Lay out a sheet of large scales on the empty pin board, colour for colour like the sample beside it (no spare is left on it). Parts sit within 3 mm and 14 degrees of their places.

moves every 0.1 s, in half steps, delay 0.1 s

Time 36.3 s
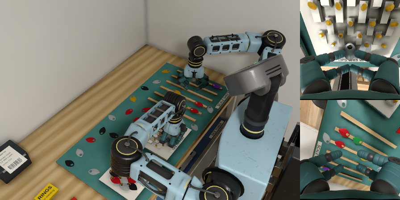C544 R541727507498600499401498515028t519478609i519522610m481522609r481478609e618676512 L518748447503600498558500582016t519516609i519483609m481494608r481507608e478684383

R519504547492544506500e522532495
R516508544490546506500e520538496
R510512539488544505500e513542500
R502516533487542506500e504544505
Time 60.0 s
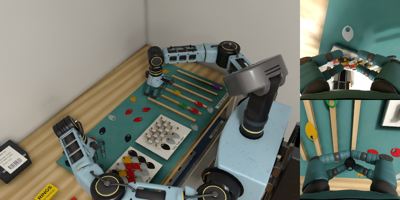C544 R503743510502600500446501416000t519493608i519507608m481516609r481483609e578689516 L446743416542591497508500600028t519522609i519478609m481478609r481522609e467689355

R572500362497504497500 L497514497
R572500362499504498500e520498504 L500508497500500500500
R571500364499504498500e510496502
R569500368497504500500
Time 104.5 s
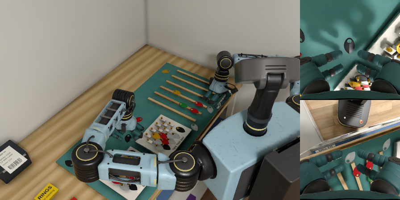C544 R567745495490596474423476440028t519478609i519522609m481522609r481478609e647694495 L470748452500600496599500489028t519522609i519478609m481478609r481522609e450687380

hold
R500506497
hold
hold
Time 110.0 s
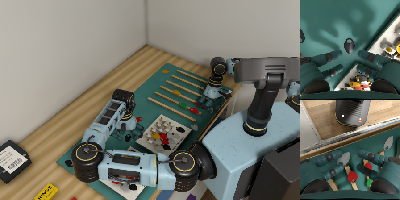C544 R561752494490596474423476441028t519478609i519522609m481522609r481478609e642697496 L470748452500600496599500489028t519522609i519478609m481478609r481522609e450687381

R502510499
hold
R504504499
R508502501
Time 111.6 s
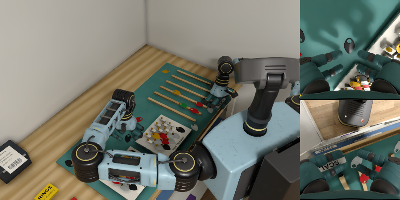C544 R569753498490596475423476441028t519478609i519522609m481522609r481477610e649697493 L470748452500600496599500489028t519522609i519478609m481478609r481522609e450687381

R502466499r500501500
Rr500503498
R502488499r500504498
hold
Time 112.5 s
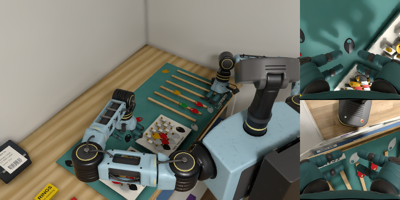C544 R569748498490596474423476441028t519478609i519522609m481522609r481478609e649695493 L470748452500600496599500489028t519522609i519478609m481478609r481522609e450687381

R480488480513546478500
R476494478513554476500
R476498478512554474500
R479504481509546477500
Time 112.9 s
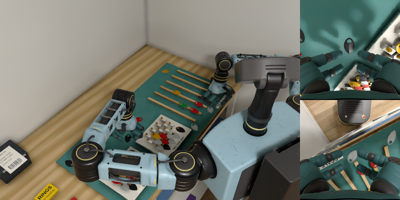C544 R567745496495598481411487457028t519478609i519522609m481522609r481478609e645693495 L470748452500600496599500489028t519522609i519478609m481478609r481522609e450687381

R483508486507536481500
R489510491504524489500
R495510494
R499508496
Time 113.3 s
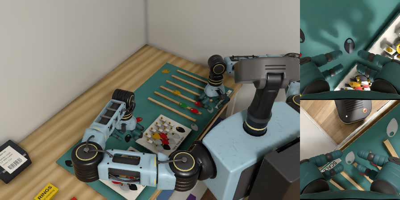C544 R564746493502599486403499477028t519478609i519522609m481522609r481478609e639693497 L470748452500600496599500489028t519522609i519478609m481478609r481522609e450687381

R500506497
R502504499
hold
hold
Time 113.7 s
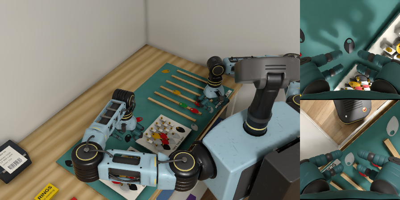C544 R563748493503599486402500479028t519478609i519522609m481522609r481478609e638693497 L470748452500600496599500489028t519522609i519478609m481478609r481522609e450687381

hold
R503516497t500501500i500499500m500499500
R505530496500498500500t500502498i500496498m500496498r500504498
R505538496t500501500i500499500m500499500r500501500
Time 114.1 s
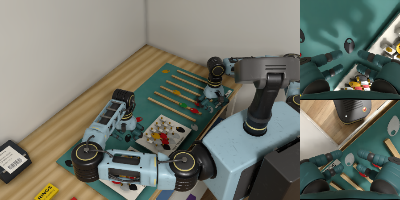C544 R563749493503599486402500479027t519478609i519522609m481522609r481478609e639694497 L470748452500600496599500489028t519522609i519478609m481478609r481522609e450687381

R503534497t500502499i500497499m500497499r500503499
R502526499t500500501i500500501m500500501r500500501
R502518499
R502510499
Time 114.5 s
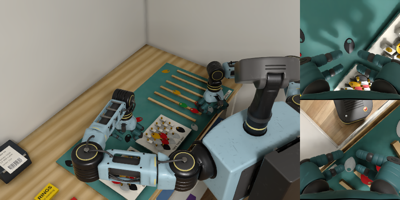C544 R564754493503599486402500478023t519480609i519519609m481520609r481480609e639696497 L470748452500600496599500489028t519522609i519478609m481478609r481522609e450687381

hold
hold
Rt500505500i500495500m500495501r500505501
hold
Rt500505500i500495500
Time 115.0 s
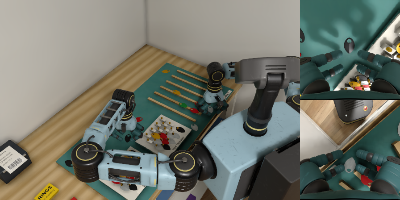C544 R564754493503599487402500478023t519480609i519519609m481519609r481480609e639696497 L470748452500600496599500489028t519522609i519478609m481478609r481522609e450687381

Rt500505500i500495500m500495500r500505500
Rt500505500i500495500m500495500r500505500
Rt500505500i500495500m500499500r500500501
Rt500505500i500495500m500500499r500500499
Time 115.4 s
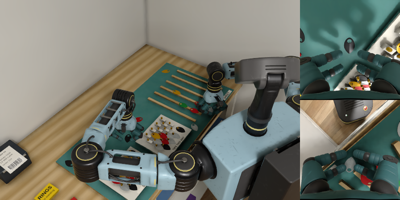C544 R564754493502599487402500478010t519487609i519513609m481516609r481484609e639696497 L470748452500600496599500489028t519522609i519478609m481478609r481522609e450687381

Rt500505500i500495500r500500499
Rt500505500i500495500
Rt500500499i500499499
Rt500500498i500498497m500497499r500503499
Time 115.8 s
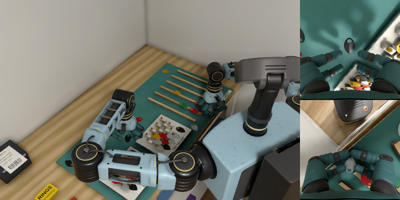C544 R564755493503599487402500478000t519493609i519507610m481516608r481484608e639696497 L470748452500600496599500489028t519522609i519478609m481478609r481522609e450687381

Rt500500499i500499498m500498500r500502500
Rt500502499i500497498m500496499r500504499
hold
hold
Rt500500499i500500499m500497500r500502500
Rt500500499
Rt500500499
Rt500501500i500499500
Ri500498499m500496498r500504498
hold
Ri500499500m500498499r500502499
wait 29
R502500499
R502496499e498494501
R502490499e494488502
R502482499
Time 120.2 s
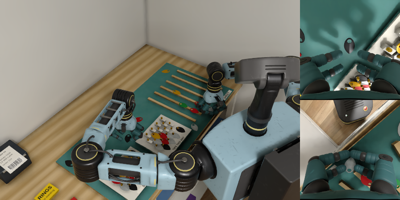C544 R564755493503599486402500478000t519493608i519507608m481516608r481484608e639696497 L470748452500600496599500489028t519522609i519478609m481478609r481522609e450687381

R502478499
R502480499
hold
hold
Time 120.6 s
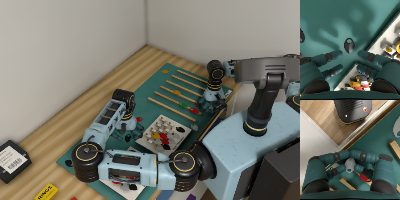C544 R564752493503599486402500478000t519493608i519507608m481516608r481484608e639694497 L470748452500600496599500489028t519522609i519478609m481478609r481522609e450687381

hold
hold
R502498493500482500500
R502498490500462500500
R503500485500434500500
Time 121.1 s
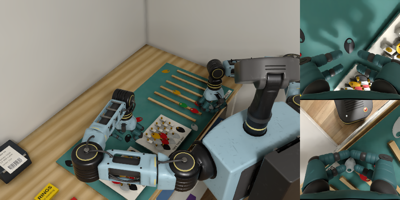C544 R564751493503599486403500474000t519493608i519507608m481516608r481484608e639694497 L470748452500600496599500489028t519522609i519478609m481478609r481522609e450687381

R503500482500414500500
R500500482499408498500
R500500484499414498500
R500500487499430498500
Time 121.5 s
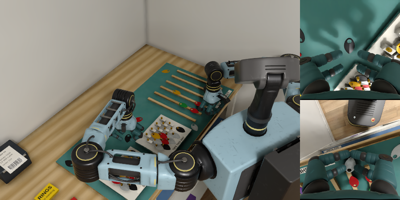C544 R564751490509599489423500436000t519493608i519507608m481516608r481484608e636694498 L470748452500600496599500489028t519522609i519478609m481478609r481522609e450687381

R499500490500446500500
R500506494500466500500
R502512496
R502516499e496498501
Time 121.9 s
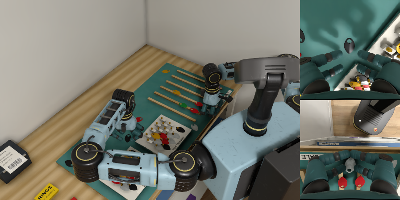C544 R564752489512599491445500417000t519493608i519507608m481516608r481484608e634695498 L470748452500600496599500489028t519522609i519478609m481478609r481522609e450687381

R502514499e496496501
Re497498500 Le501494502
hold
hold
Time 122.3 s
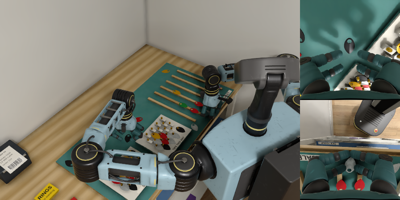C544 R564754489512599492446500416000t519493608i519507608m481516608r481484608e633694498 L469748452500600496599500489028t519522609i519478609m481478609r481522609e450687381

hold
R502500499
hold
Rt500500499
Rt500496501i500503500m500499500r500501500
Rt500490501i500510501m500503500r500497500
Rt500486501i500514501m500505501r500495501
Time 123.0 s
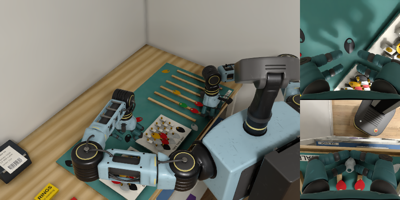C544 R564754489512599492446500416000t519492608i519507608m481516608r481484608e633695498 L470748452500600496599500489028t519522609i519478609m481478609r481522609e450686381

Ri500513501m500506501r500494501
Ri500508500
Rm500502500r500498500
hold
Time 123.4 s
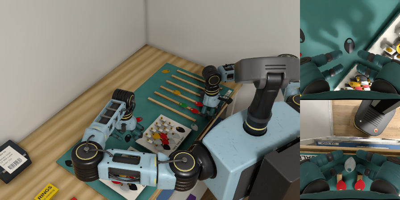C544 R564754489512599492446500416025t519479609i519521609m481521609r481479609e633695498 L470748452500600496599500489028t519522609i519478609m481478609r481522609e450686381

hold
R502496499
R502492499
R500484497504506505500
R500476497508514509500
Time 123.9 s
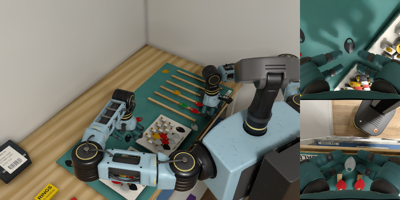C544 R564753489512599492446500416027t519478609i519522609m481522609r481478609e633695498 L470748452500600496599500489028t519522609i519478609m481478609r481522609e450686381

R497472497512522514500
R496472498513526515500
R496478498510522512500
R496484498
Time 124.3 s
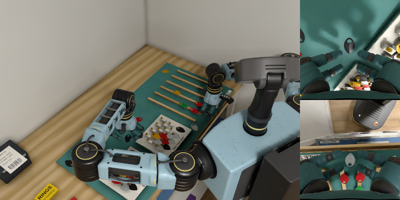C544 R563749489505600497437500422027t519478609i519522609m481522609r481478609e636693498 L470748452500600496599500489028t519522609i519478609m481478609r481522609e450686381

hold
hold
hold
hold
L500492500500486500500
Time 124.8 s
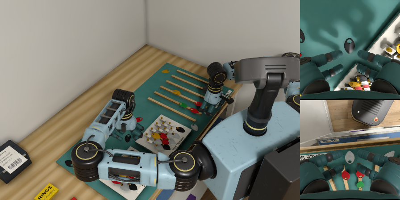C544 R563748489503600498434500425027t519478609i519522609m481522609r481478609e637693498 L470748452500600496599500489028t519522609i519478609m481478609r481522609e450686381

L496484501500468500500
L492482506501440502500
L488486510501414502500
L485492516500394500500
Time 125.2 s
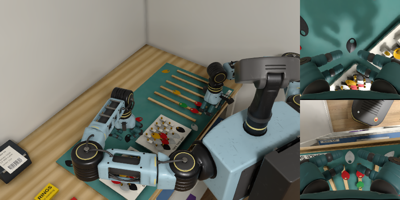C544 R563748489503600498434500425027t519478609i519522609m481522609r481478609e637693498 L469746453501600497600500509028t519522609i519478609m481478609r481522609e450686381

L482496518500384500500
L478498521500380500500e503494516
L478498524500378500500
L475498526500378500500
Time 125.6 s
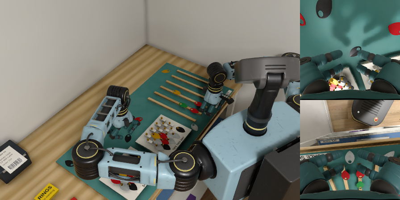C544 R563748489503600498434500425027t519478609i519522609m481522609r481478609e637693498 L465746456503600497576500565028t519522609i519478609m481478609r481522609e450686382

L474498528501378502500
L469498529500378503500
L468498530500378503500
L463498531500378500500
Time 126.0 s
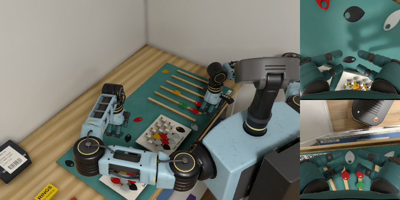C544 R563748489503600498434500425027t519478609i519522609m481522609r481478609e637693498 L461746461504600499520500598028t519522609i519478609m481478609r481522609e450685385

L461498531500378500500e505496522
L458498531501378502500e506492526
L455498530501378502500
L451498529501378502500
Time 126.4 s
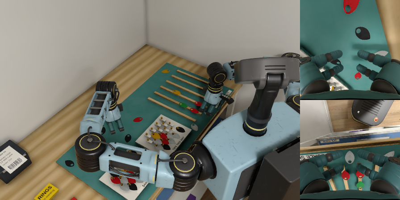C544 R563748489503600498434500425027t519478609i519522609m481522609r481478609e637693498 L454746466504600501455501589028t519522609i519478609m481478609r481522609e451685388

L451500526501382502500
L452502520501392502500
L459502517501404502500
L465504511500420500500
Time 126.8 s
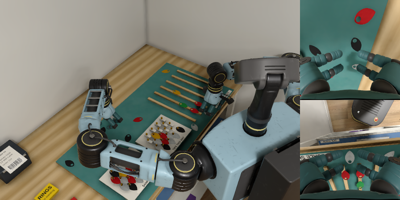C544 R563748489503600498434500425027t519478609i519522609m481522609r481478609e637693498 L446746470502600503411500546028t519522609i519478609m481478609r481522609e452685391

L474506509500438500500
L483508504500460500500
L491510502
L499508498
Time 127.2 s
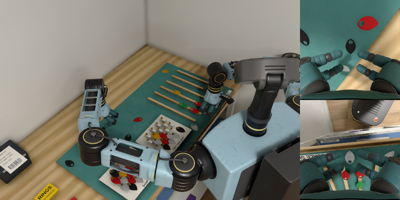C544 R563748489503600498434500425027t519478609i519522609m481522609r481478609e637693498 L442747471501600503401501514028t519522609i519478609m481478609r481522609e452686394

hold
L503502497
hold
L502500499
hold
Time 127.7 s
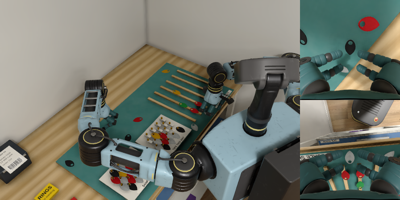C544 R563748489503600498434500425027t519478609i519522609m481522609r481478609e637693498 L442748471501600503401500512028t519522609i519478609m481478609r481522609e452686394

hold
R503516500500498500500t500501499i500498499m500498499r500502499
R503530500t500503498i500495498m500495498r500505498
R503538500t500501499i500498499m500498499r500501499
R502534499t500502499i500497498m500497498r500503498
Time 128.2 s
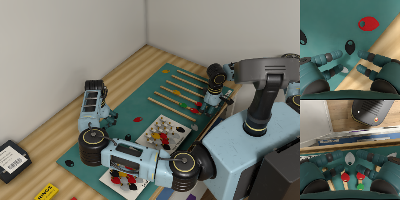C544 R563751489503600498434500425023t519480608i519520608m481519608r481481608e637694498 L442748471501600503401500513028t519522609i519478609m481478609r481522609e452686394

R502526499t500500501i500501501m500501501r500499501
R502518499
hold
R502506499m500501501
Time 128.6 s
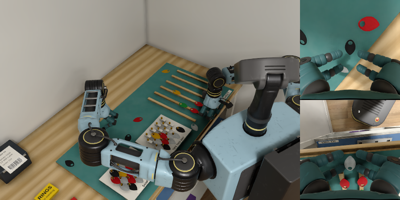C544 R563755489503600498434500425023t519480609i519519608m481519608r481480608e637696497 L442748471501600503401500513028t519522609i519478609m481478609r481522609e452686394

hold
Rm500501501r500499501
hold
Rm500502501
Rt500505500i500495500m500496501r500504501
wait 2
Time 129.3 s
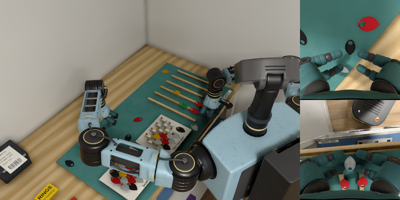C544 R563755489502600498434500425020t519482609i519518609m481519609r481481609e637696497 L442748471501600503401500513028t519522609i519478609m481478609r481522609e452686394

Rt500505500i500495500m500495500r500505500
Rt500505500i500495500m500495500r500505500
Ri500495500m500500501r500500501
Rt500505500i500495500r500500499
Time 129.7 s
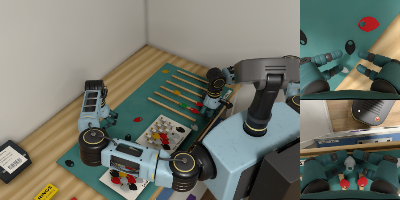C544 R563755489502600498434500425008t519488609i519512609m481516609r481484609e637696497 L442748471501600503401500513028t519522609i519478609m481478609r481522609e452686394

Rt500505500i500495500r500500499
Ri500495501
Rt500504500i500495500
Rt500500499i500499499m500498499r500502499
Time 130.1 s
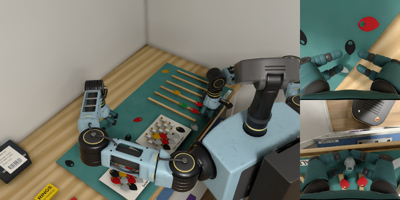C544 R563755489502600498434500425000t519493609i519507609m481516609r481483609e637696497 L442748471501600503401500513028t519522609i519478609m481478609r481522609e452686394

Rt500500499r500503499
Ri500500498
R502500499m500497499
R502498499t500501499i500497498m500496498r500504498
R502492499
R502482499e501486502
R495466494i500500499m500497499r500502499
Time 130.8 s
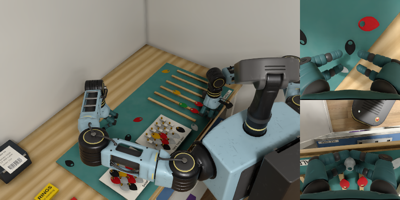C544 R563755489503600498434500425000t519493608i519506608m481516609r481483609e637696497 L442748471501600503401500513028t519522609i519478609m481478609r481522609e452686394

R486452486500498500500
R456446469500496500500
R425450449500494500500
R398464432500492500500
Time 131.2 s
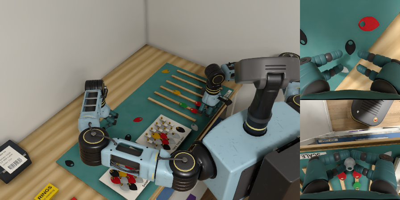C544 R559748487503600498435500424000t519493608i519507608m481516609r481483609e635693498 L442748471501600503401500513028t519522609i519478609m481478609r481522609e452686394

R383480421500490500500
R379490417498490501500e359496494
R379496417498490501500e359498483
R389500422500492503500e374496476
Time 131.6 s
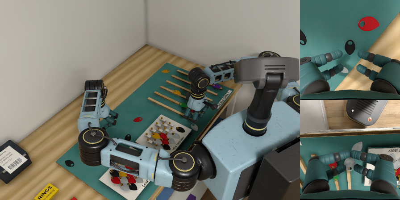C544 R541744475504600498439501421000t519493608i519507608m481516609r481483609e615692499 L442748471501600503401500513028t519522609i519478609m481478609r481522609e452686394

R399502431500492503500
R419506442
R438508455500496503500
R463510471
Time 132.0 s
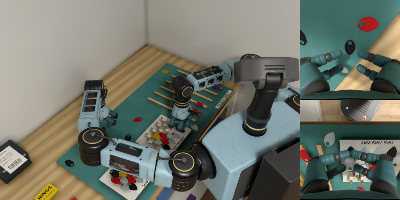C544 R525745464504600498442500418000t519493608i519507608m481516609r481483609e596691495 L442748471501600503401500513028t519522609i519478609m481478609r481522609e452686394

R483512486
hold
R500506500
hold
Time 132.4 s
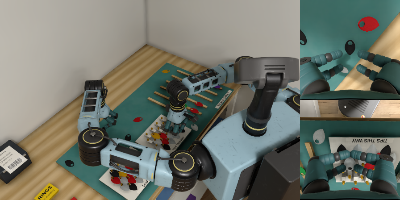C544 R522747462503600498443500418000t519493608i519507608m481516609r481483609e591692492 L442748471501600503401500513028t519522609i519478609m481478609r481522609e452686394

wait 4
R504500499
hold
R504500499
hold
hold
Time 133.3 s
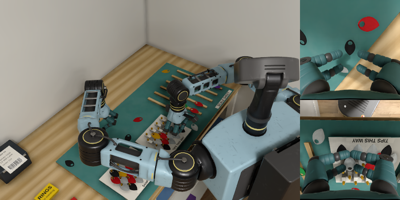C544 R522747462503600498443500418000t519493608i519507608m481516609r481483609e591693492 L442748471501600503401500513028t519522609i519478609m481478609r481522609e452686394

R503502500 L504514502500504500500t500499500i500501500m500501500r500499500
R503506500 L504530505500506500500t500497498i500504498m500504498r500496498
R503512500 L504538505t500499500i500501500m500501500r500499500
R503516500 L503534503t500498499i500503499m500504499r500497499
R503516500 L503526500t500500501i500500501m500500501r500500501
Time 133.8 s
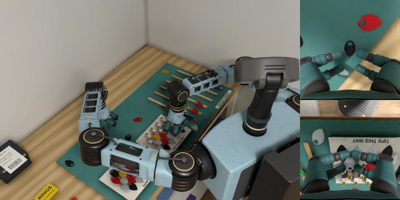C544 R522748462503600498443500418000t519493608i519507608m481516609r481483609e591693492 L442752472501600503401501515024t519520608i519480608m481480608r481520608e453687395

R504514499 L502518499t500498499i500503499m500503499r500497499
L502508499501500502500t500500501i500499501m500499501r500500501
hold
R503502500
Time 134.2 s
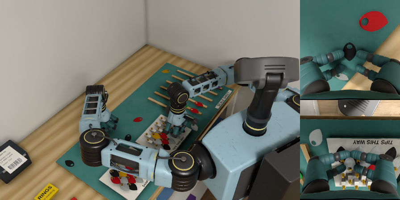C544 R522750462503600498443500418000t519493608i519507608m481516609r481483609e591694492 L442755472501600503401500515022t519519608i519481608m481481608r481519608e453688395

Lt500501502
Li500498501
hold
Lt500502501i500498501
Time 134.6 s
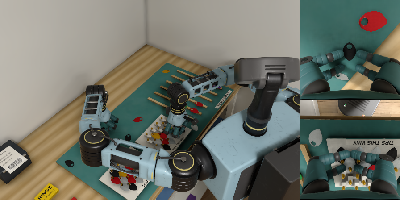C544 R522751462503600498443500418000t519493608i519507608m481516609r481483609e591694492 L442755472500600503401500515023t519519608i519480608m481480609r481520609e453688395

Rt500500501i500499500 Lt500496501i500504501m500505500r500495500
R502498499t500496501i500503500m500500499r500501499
R502496499t500490501i500510501m500503500r500497500
Rt500486500i500514501m500506500r500495500 L504504499t500495500i500505500m500505500r500495500
